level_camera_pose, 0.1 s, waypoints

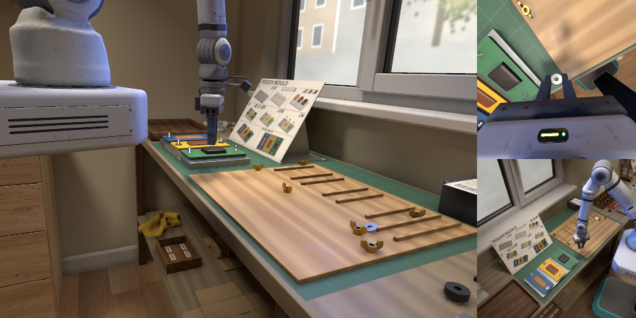R -63 168 866, 0 100 0, -6 0 -100, 21. Base. Camera 270, 1 24 97, 100 -5 0
R484542466500600500494500400021 B500500500

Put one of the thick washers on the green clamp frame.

R476542478500600500494500400000 B499500499
